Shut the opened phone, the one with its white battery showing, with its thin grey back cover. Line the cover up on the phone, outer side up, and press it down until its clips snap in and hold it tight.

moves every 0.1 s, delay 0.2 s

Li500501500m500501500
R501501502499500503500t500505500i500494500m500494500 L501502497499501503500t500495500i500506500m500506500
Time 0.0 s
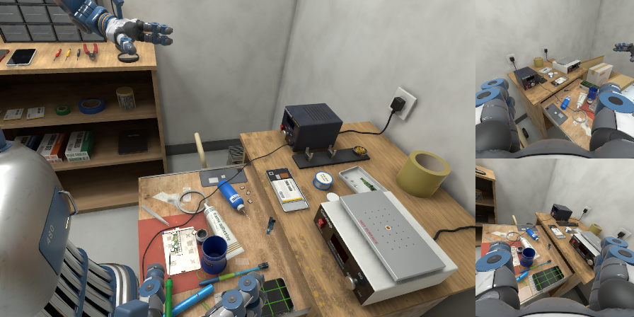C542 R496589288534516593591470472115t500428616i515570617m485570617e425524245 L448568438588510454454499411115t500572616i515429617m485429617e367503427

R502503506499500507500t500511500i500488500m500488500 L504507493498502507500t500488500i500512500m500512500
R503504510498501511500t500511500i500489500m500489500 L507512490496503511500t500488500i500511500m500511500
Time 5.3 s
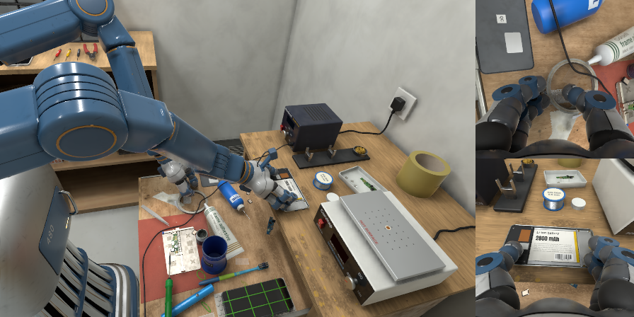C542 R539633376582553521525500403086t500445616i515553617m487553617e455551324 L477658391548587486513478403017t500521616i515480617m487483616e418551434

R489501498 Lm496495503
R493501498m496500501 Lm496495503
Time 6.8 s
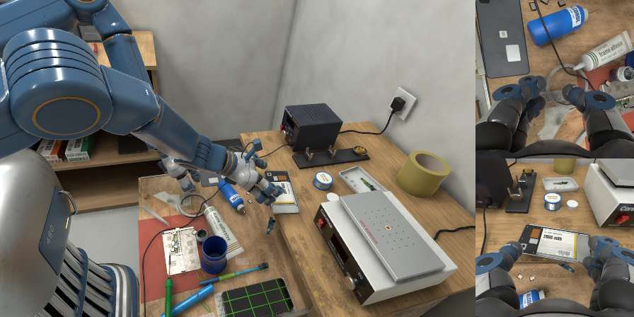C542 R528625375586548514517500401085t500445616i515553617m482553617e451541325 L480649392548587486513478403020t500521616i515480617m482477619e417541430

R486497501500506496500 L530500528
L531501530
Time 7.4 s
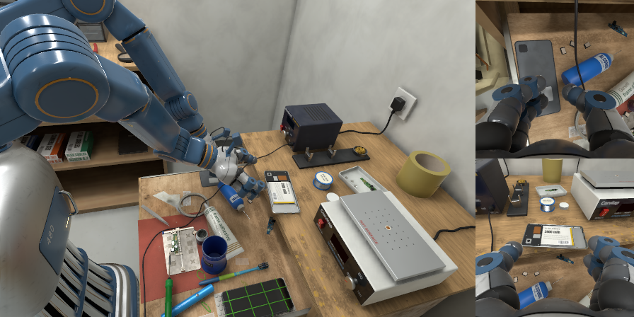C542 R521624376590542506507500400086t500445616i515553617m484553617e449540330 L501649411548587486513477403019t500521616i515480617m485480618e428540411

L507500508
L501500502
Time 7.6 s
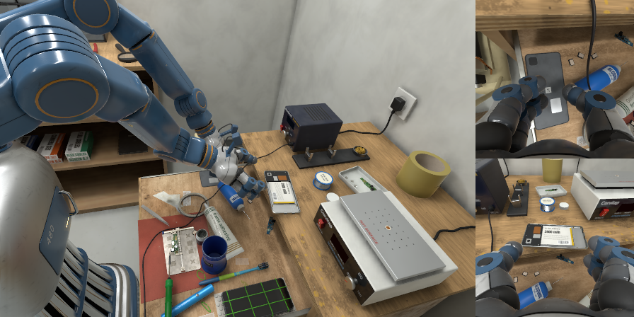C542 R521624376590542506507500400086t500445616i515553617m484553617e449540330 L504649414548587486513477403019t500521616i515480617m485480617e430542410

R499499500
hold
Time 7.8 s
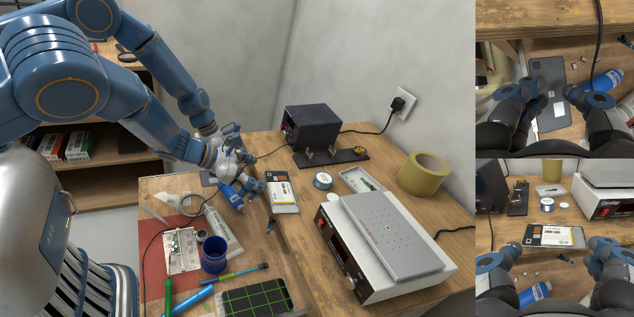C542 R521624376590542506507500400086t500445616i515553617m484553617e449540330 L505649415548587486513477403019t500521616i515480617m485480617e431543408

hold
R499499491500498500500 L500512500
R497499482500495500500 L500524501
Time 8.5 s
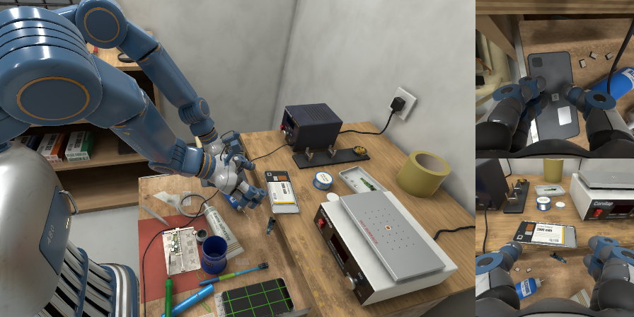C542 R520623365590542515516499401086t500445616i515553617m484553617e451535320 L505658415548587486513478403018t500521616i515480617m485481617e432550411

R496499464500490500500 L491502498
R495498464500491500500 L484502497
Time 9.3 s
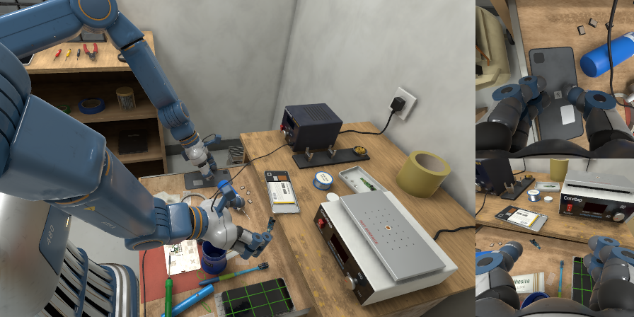C542 R516621333582542539543500410086t500445616i515553617m484553617e450529286 L487659411548587487513478403017t500521616i515480617m489483616e417550435

R498499489 L458501489m494494503
R500499497500499500500 L458501490m494494503e471512525
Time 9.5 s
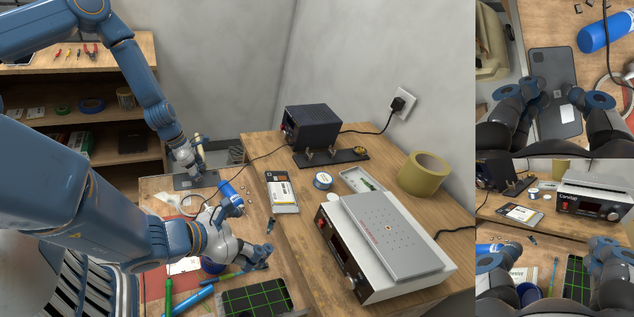C542 R516621329580542542547500412086t500445616i515553617m484553617e449528283 L480658410548587487513478403017t500521616i515480617m489483616e413551440

L457502490m493494503
R500500500 L457502489m493494502
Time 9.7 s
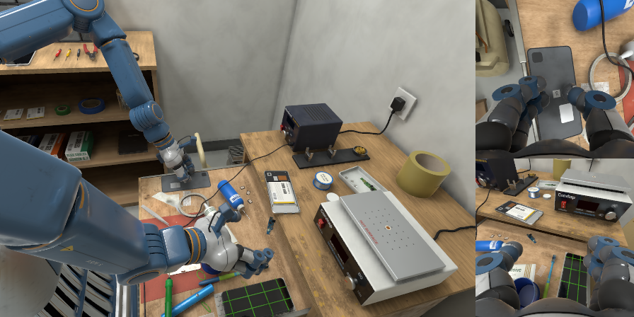C542 R515621327579542544548500412086t500445616i515553617m484553617e449528280 L468658407548587487513478403018t500521616i515480617m488482617e403554448

L457502489m492493502
L459502489m492493502
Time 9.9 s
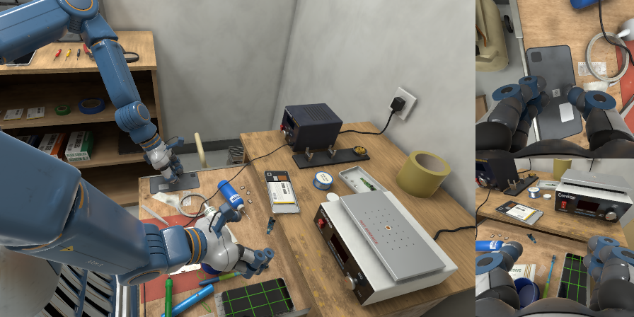C542 R515621327579542544548500412086t500445616i515553617m484553617e449528280 L459658404548587487513478403018t500521616i515480617m488481617e397556452

L466502491m491494502
L474502493m491494502
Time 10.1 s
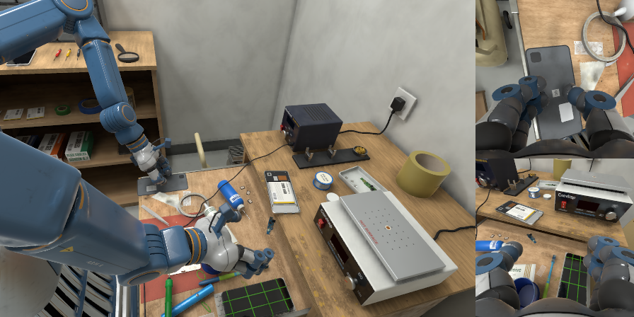C542 R515621327579542544548500412086t500445616i515553617m484553617e449528280 L453658403548587487513478403018t500521616i515480617m487481617e395557454

L482503496m491494502
L489501498
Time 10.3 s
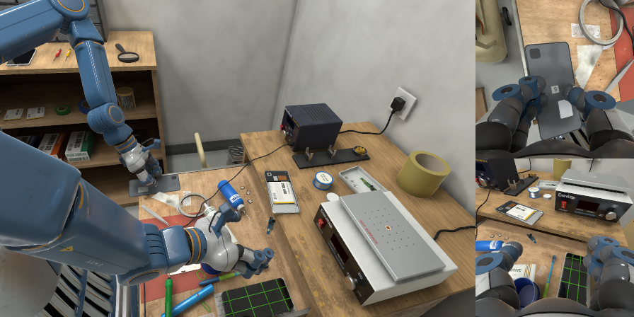C542 R515621327579542544548500412086t500445616i515553617m484553617e449528280 L446658401548586487513478403018t500521616i515480617m486481617e391558456

L494493498m492493503
L497483499
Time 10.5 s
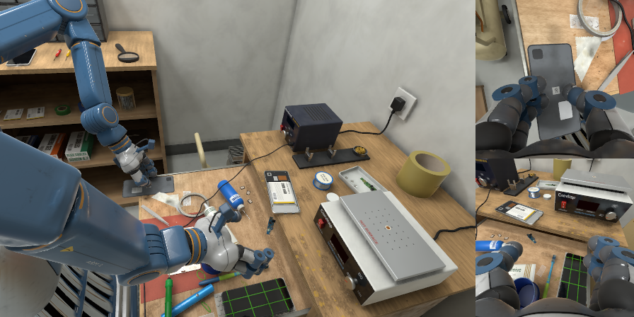C542 R515621327579542544548500412086t500445616i515553617m484553617e449528280 L443658400548587487513478403018t500521616i515480617m484481617e388559457

L499476499m499497501e495476497
L499476500m505503499
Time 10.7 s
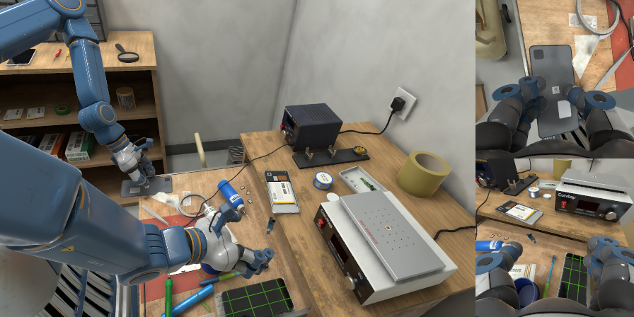C542 R515621327579542544548500412086t500445616i515553617m484553617e449528280 L442656400548587486513478403020t500521616i515480617m479477618e388558457

L500485500m506505498
Lm505504499
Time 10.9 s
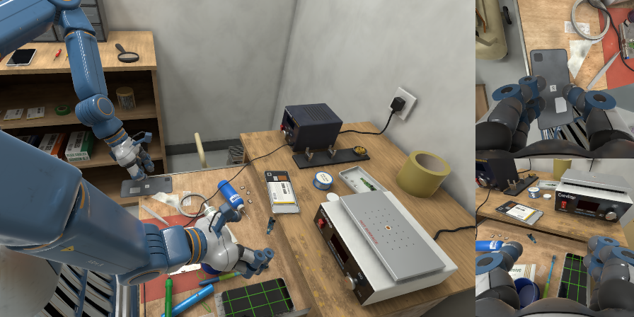C542 R515621327579542544548500412086t500445616i515553617m484553617e449528280 L442649400548587486513478403021t500521616i515480617m480476619e386549456

L500499499m503503499
hold
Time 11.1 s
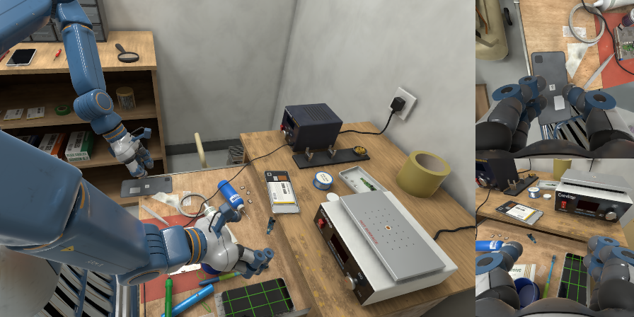C542 R515621327579542544548500412086t500445616i515553617m484553617e449528280 L442648400548587486513478403019t500521616i515480617m483478618e386548456

hold
hold
L498500503496501500500
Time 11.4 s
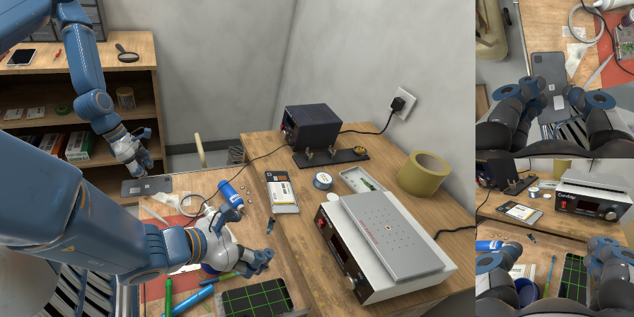C542 R515621327579542544548500412086t500445616i515553617m484553617e449528280 L442648400548587486513478403019t500521616i515480617m485480618e386548456

L495500505491502501500
L492500507487502501500
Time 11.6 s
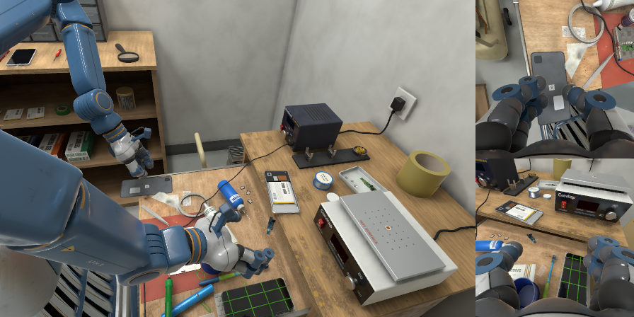C542 R515621327579542544548500412086t500445616i515553617m484553617e449528280 L442648400548587485513477404018t500521616i515480617m485480618e386548456

L491501508483503501500
L490502509482503502500
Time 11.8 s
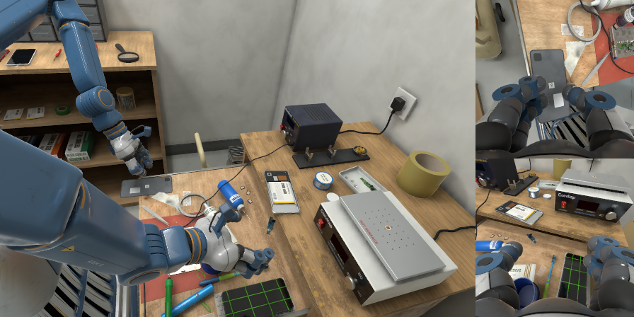C542 R515621327579542544548500412086t500445616i515553617m484553617e449528280 L441648401547585477511469406018t500521616i515480617m485480617e383547456

L489502510482503502500
L489503510482504501500
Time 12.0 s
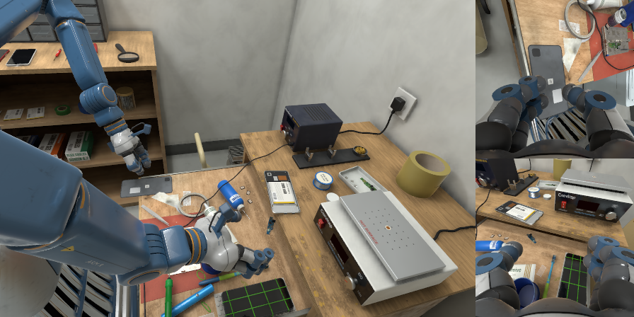C542 R515621327579542544548500412086t500445616i515553617m484553617e449528280 L439648403546582465510457410018t500521616i515480617m485480617e377546458

L489504511482504501500
L488506511482503502500
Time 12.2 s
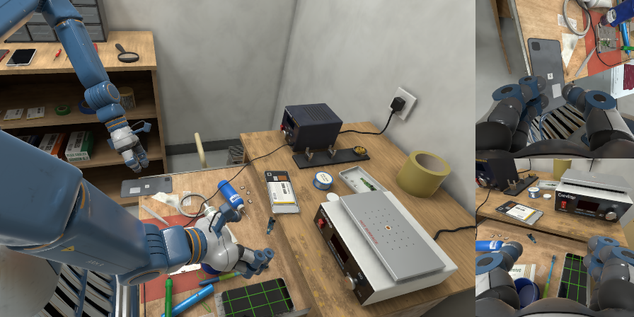C542 R515621327579542544548500412086t500445616i515553617m484553617e449528280 L436649406543575450507442419018t500521616i515480617m485480617e373546459

L487508512481503502500
L486509512481503501500
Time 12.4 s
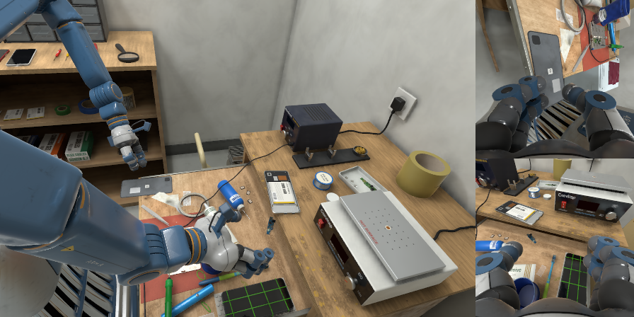C542 R515621327579542544548500412086t500445616i515553617m484553617e449528280 L433650409541568439507432427018t500521616i515480617m485480617e373548460

L485510512482503501500
L486511511482504502500
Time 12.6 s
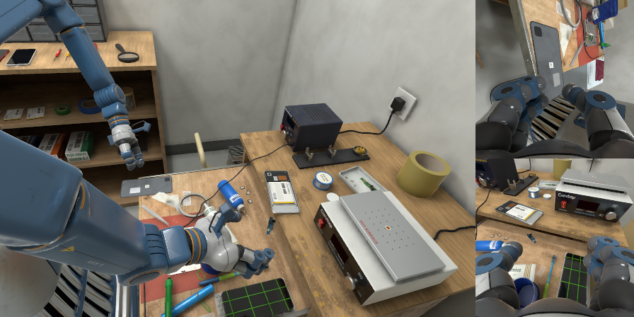C542 R515621327579542544548500412086t500445616i515553617m484553617e449528280 L431652411539561431506424435018t500521616i515480617m485480617e373550460

L488512508482504502500
L492514502482503501500
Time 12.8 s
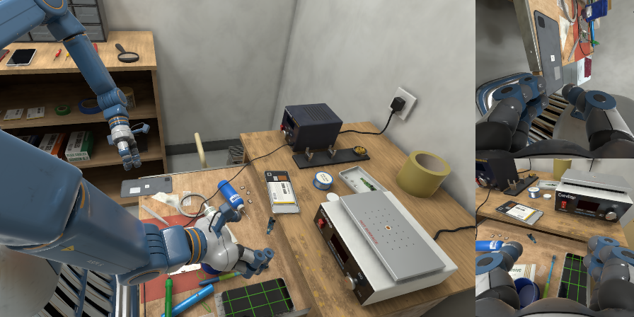C542 R515621327579542544548500412086t500445616i515553617m484553617e449528280 L427654414537552423505416446018t500521616i515480617m485480617e372556462

L496517497482503501500
L499520492482504501500
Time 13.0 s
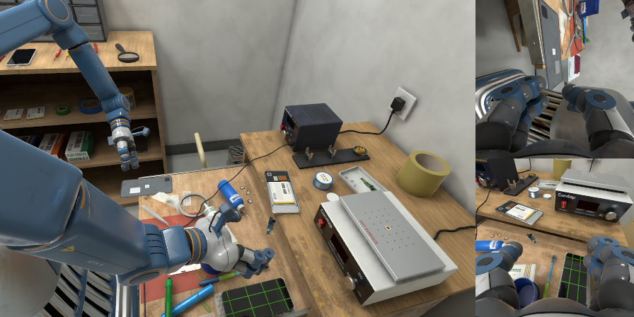C542 R515621327579542544548500412086t500445616i515553617m484553617e449528280 L425657415534541415505409458018t500521616i515480617m485480617e373563463

L501519489484503502500
L501512492490502501500
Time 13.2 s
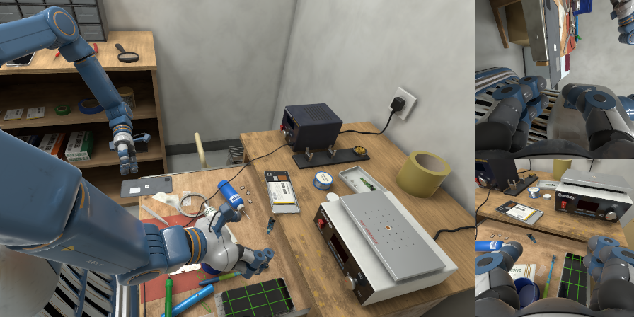C542 R515621327579542544548500412086t500445616i515553617m484553617e449528280 L425661414532529410505404471018t500521616i515480617m485480617e374573463

hold
L500500499
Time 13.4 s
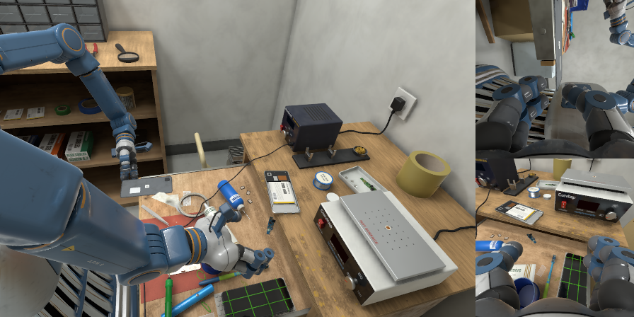C542 R515621327579542544548500412086t500445616i515553617m484553617e449528280 L425666412529518406505402483018t500521616i515480617m485480617e377586461

hold
hold
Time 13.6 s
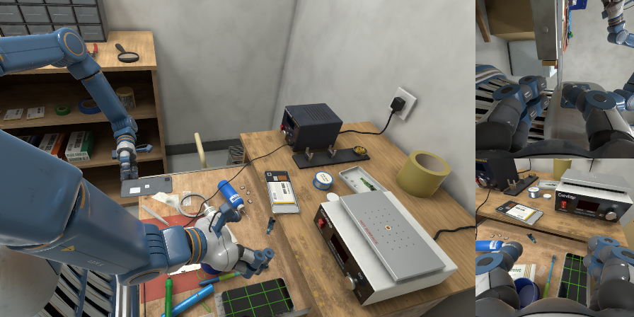C542 R515621327579542544548500412086t500445616i515553617m484553617e449528280 L425666412529517406505401484018t500521616i515480617m485480617e377586461

hold
L501499494
L503499487
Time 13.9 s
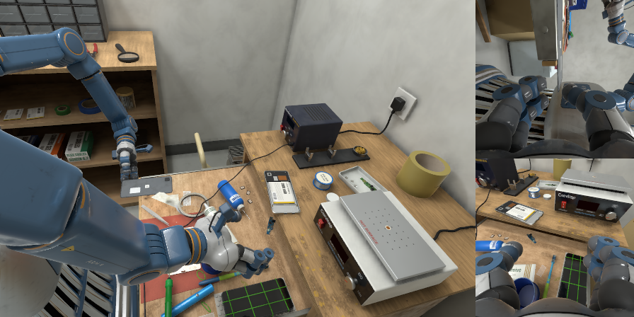C542 R515621327579542544548500412086t500445616i515553617m484553617e449528280 L425666411529517406505402483018t500521616i515480617m485480617e377586461

L503500484
L503500485
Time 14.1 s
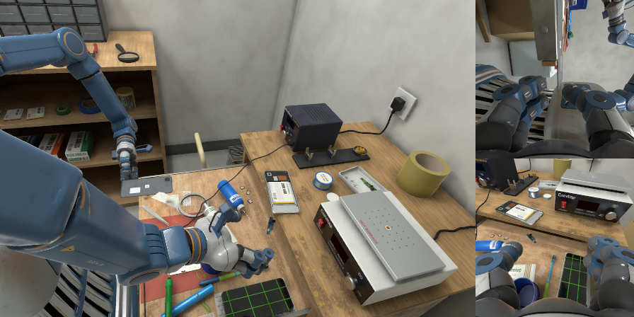C542 R515621327579542544548500412086t500445616i515553617m484553617e449528280 L425665410529517406505402483018t500521616i515480617m485480617e378586461

L502499492
L500499497
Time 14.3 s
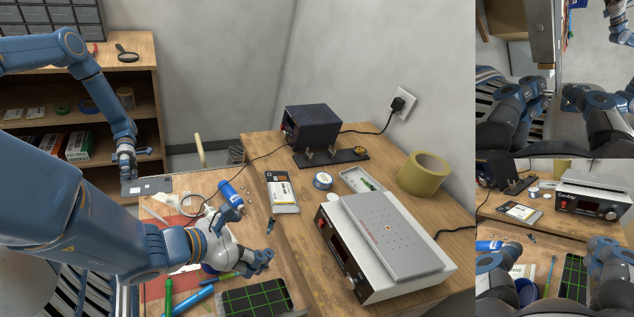C542 R515621327579542544548500412086t500445616i515553617m484553617e449528280 L426666407529517406505402483018t500521616i515480617m485480617e378586461

hold
Lt500497500i500503500m500503500
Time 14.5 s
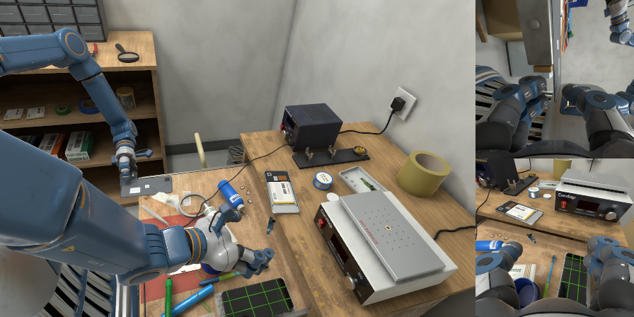C542 R515621327579542544548500412086t500445616i515553617m484553617e449528280 L427665405529517406505402483018t500521616i515480617m485480617e378586461

Lt500495500i500505500m500505500
Lt500495500i500505500m500505500
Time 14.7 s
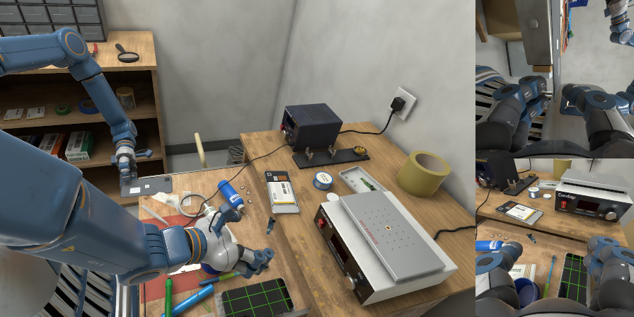C542 R515621327579542544548500412086t500445616i515553617m484553617e449528280 L426665404529517406505402483018t500521616i515480618m485481617e378586461

Lt500495500i500506500m500506501
Lt500495500i500507503m500507503
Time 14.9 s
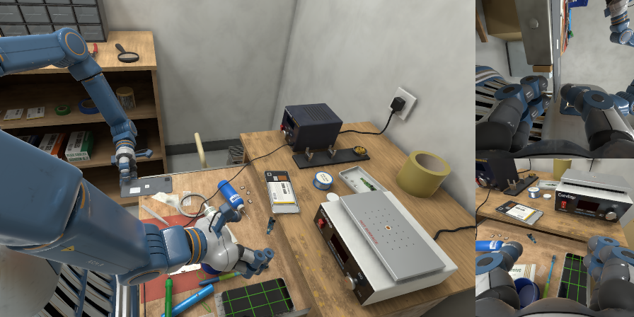C542 R515621327579542544548500412086t500445616i515553617m484553617e449528280 L426665405529517406505402483012t500518616i515483618m485484618e378586461

Lt500495500i500507502m500507502
Lt500495500i500508500m500508499
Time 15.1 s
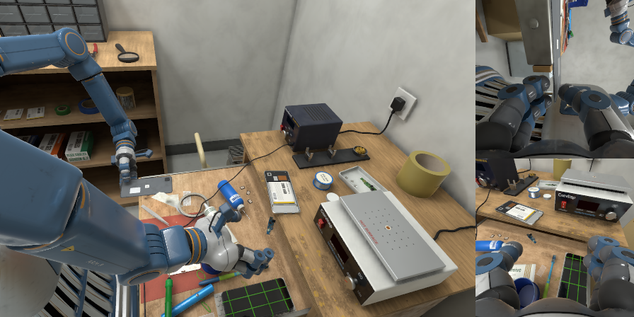C542 R515621327579542544548500412086t500445616i515553617m484553617e449528280 L426665405529517406505402483007t500515616i515486620m485486620e378586461

Lt500494500i500508497
Lt500498499i500504499m500504499
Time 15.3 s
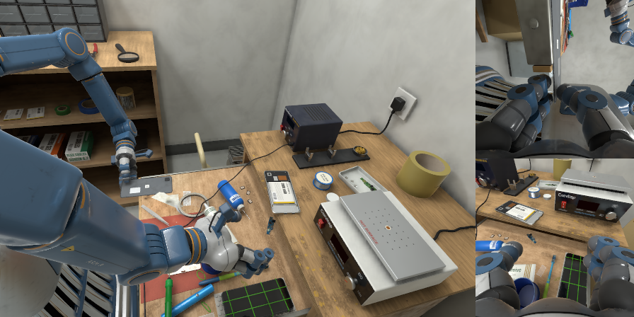C542 R515621327579542544548500412086t500445616i515553617m484553617e449528280 L426665405529517406505402483001t500513616i515489621m485489621e378586461

Lt500496497i500505498m500505498
Lt500493494i500508496m500508496
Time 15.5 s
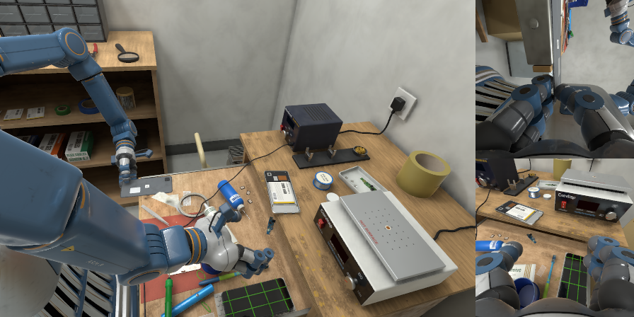C542 R515621327579542544548500412086t500445616i515553617m484553617e449528280 L426665405529517406505402483000t500511617i515491620m485490620e378586461

Lt500491493i500508496m500508496
Lt500491494
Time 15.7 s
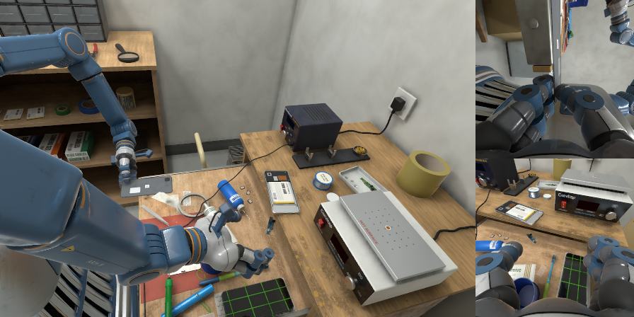C542 R515621327579542544548500412086t500445616i515553617m484553617e449528280 L426665405529517406505402483000t500511616i515492620m485492620e378586461

hold
L500498500t500492495
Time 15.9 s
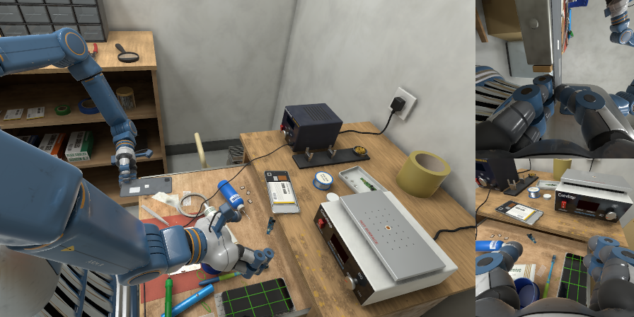C542 R515621327579542544548500412086t500445616i515553617m484553617e449528280 L426665404529517406505402483000t500511615i515492620m485492620e378586461

L500487500
L502475500
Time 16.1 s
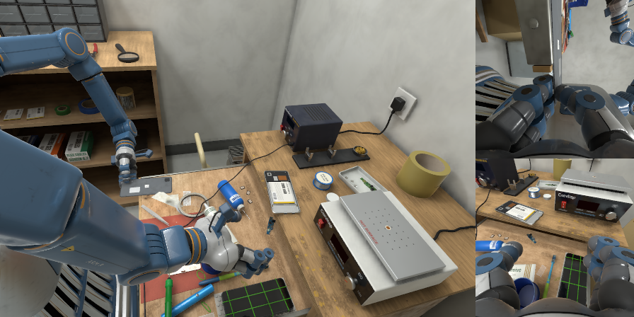C542 R515621327579542544548500412086t500445616i515553617m484553617e449528280 L426665404529517406505402483000t500511615i515492620m485492619e378586461

L509465497503499500500
L517459492507498501500
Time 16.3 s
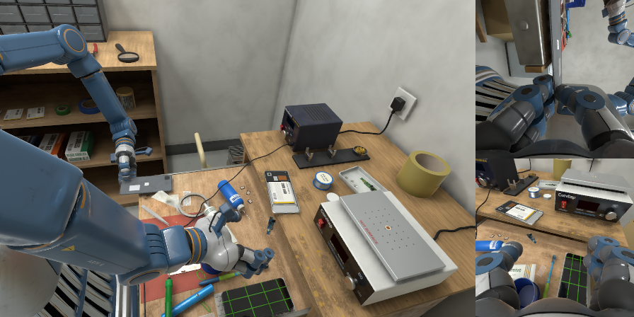C542 R515621327579542544548500412086t500445616i515553617m484553617e449528280 L427662405529518406505402483000t500511615i515492620m485492619e378584461

L524459489510498501500
L529463487513497501500
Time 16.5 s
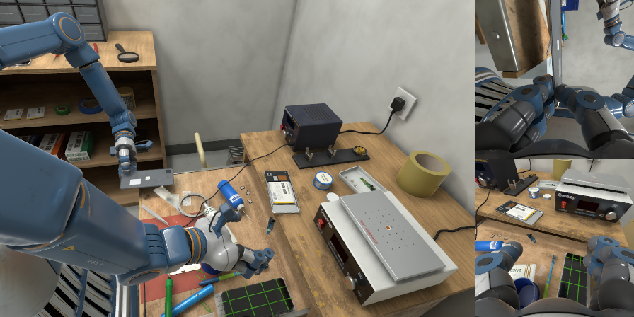C542 R515621327579542544548500412086t500445616i515553617m484553617e449528280 L431651403530523408506403478000t500511615i515492620m485492619e379570462

L532465487516497501500e509452489
L532466487517496500500e508454486
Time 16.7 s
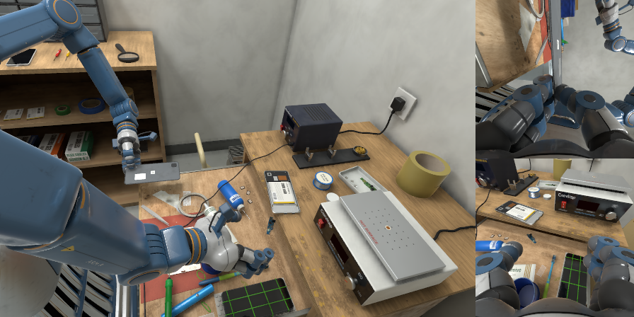C542 R515621327579542544548500412086t500445616i515553617m484553617e449528280 L437643400532532411508405469000t500511615i515492620m485492619e381559460

L530469487516496498500e509456483
L529472487516496497500e510460481
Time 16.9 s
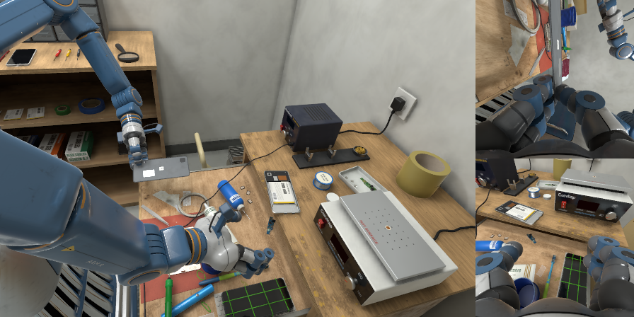C542 R515621327579542544548500412086t500445616i515553617m484553617e449528280 L443637398533541415509409459000t500511615i515492620m485492619e382554459

L528475487517496497500e510465480
L529478487517496497500
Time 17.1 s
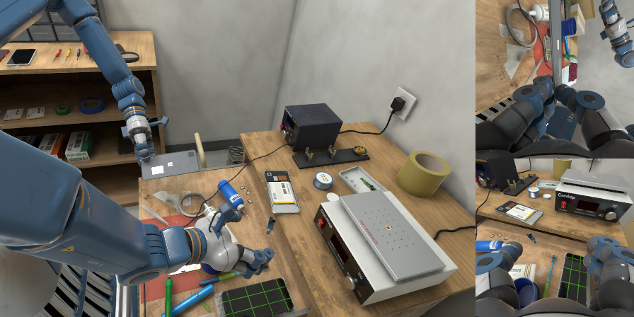C542 R515621327579542544548500412086t500445616i515553617m484553617e449528280 L449630395537551422509415449000t500511615i515492620m485493619e384544455

L531483486516495496500
L534487485515494496500
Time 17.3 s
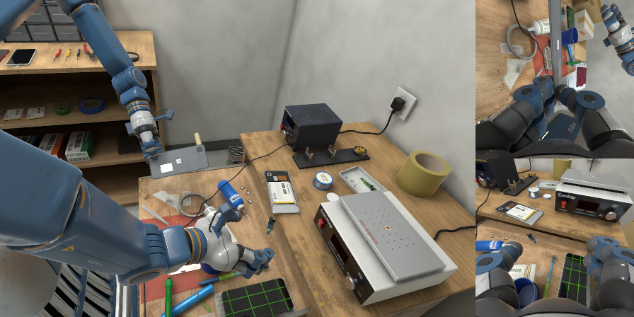C542 R515621327579542544548500412086t500445616i515553617m484553617e449528280 L457624391541562433509424436000t500511615i515492620m485493619e388532448

L537491484514492495500
L539493483513490494500
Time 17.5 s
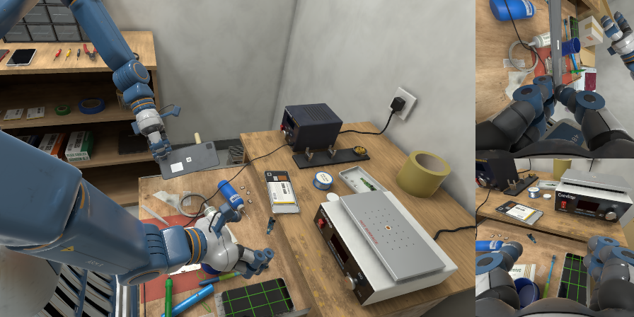C542 R515621327579542544548500412086t500445616i515553617m484553617e449528280 L465621388546568442510432428000t500511615i515492620m485493619e392529443

L539496483510487494500
L538498484507485493500
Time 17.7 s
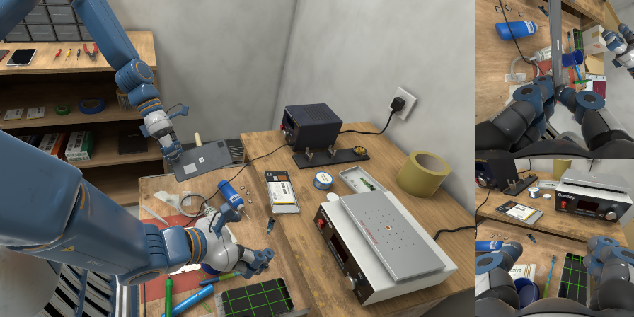C542 R515621327579542544548500412086t500445616i515553617m484553617e449528280 L472620385551570450511437423000t500511615i515492620m485493619e395528441

L536500485503485492500
L533501486500485492500
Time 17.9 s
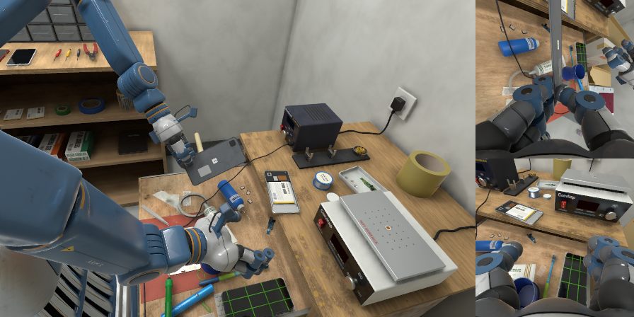C542 R515621327579542544548500412086t500445616i515553617m484553617e449528280 L482619381560571463518443420000t500511615i515492620m485493619e402533440

L529503488497484492500
L525503489494484492500
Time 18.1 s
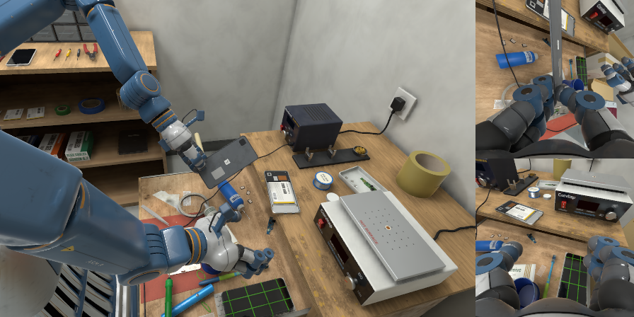C542 R515621327579542544548500412086t500445616i515553617m484553617e449528280 L488619378566568469522442422000t500511615i515492620m485493619e405537440

L522503492492485492500
L520504492491486492500
